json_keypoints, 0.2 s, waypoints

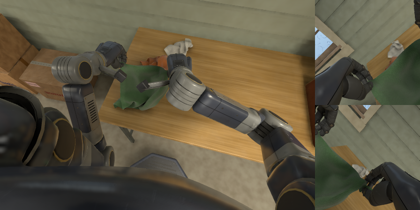R 438 44 1053, 32 0 -95, 91 28 31, 2, tips 17 43 122, 22 62 126, 5 59 126, -12 53 122, -27 55 109. L 438 248 1053, 32 1 -95, -94 7 -32, 0, tips 17 -45 122, 21 -60 126, 5 -55 124, -13 -52 121, -27 -54 109. Base. Head 14 64. Camera 93 16 1495, 42 11 -90, 25 -97 0
{"right": {"points": [399.1, 44.2, 1166.5, 427.6, 41.2, 1049.5, 448.0, 47.4, 1056.4], "thumb": [16.6, 43.1, 122.0], "index": [21.8, 61.9, 126.2], "middle": [4.6, 59.0, 125.6], "ring": [-12.5, 52.6, 121.7], "little": [-27.2, 55.2, 109.5]}, "left": {"points": [399.1, 246.7, 1166.6, 428.6, 248.6, 1049.9, 447.5, 247.1, 1056.4], "thumb": [17.4, -44.8, 121.8], "index": [21.5, -60.1, 125.9], "middle": [4.5, -55.0, 124.2], "ring": [-12.9, -51.8, 121.5], "little": [-27.0, -53.6, 109.4]}, "base": [0.0, 0.0, 0.000], "head": [0.250, 1.120]}

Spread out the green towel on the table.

{"right": {"points": [394.2, 36.4, 1197.4, 428.8, 33.4, 1082.1, 446.8, 38.5, 1089.1], "thumb": [18.6, 65.0, 112.0], "index": [20.2, 42.5, 118.8], "middle": [4.6, 50.0, 121.6], "little": [-27.1, 55.2, 109.5]}, "left": {"points": [394.6, 241.4, 1197.4, 429.2, 242.6, 1082.1, 447.8, 240.6, 1089.4], "thumb": [18.4, -65.2, 111.6], "index": [20.0, -41.6, 118.6], "middle": [4.1, -50.4, 121.8], "ring": [-12.9, -52.4, 121.5], "little": [-27.1, -53.5, 109.4]}, "base": [0.0, 0.1, 0.000]}
